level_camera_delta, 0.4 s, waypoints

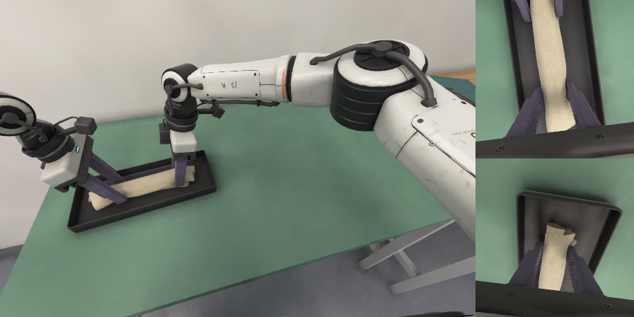R -164 431 334, -24 97 -9, 34 0 -94, 45. L -302 431 283, 24 97 9, 34 0 -94, 45. Base. Camera 453, 0 74 67, 100 0 0

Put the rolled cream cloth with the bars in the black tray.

R519446495 L489445484500500500500 B500500500
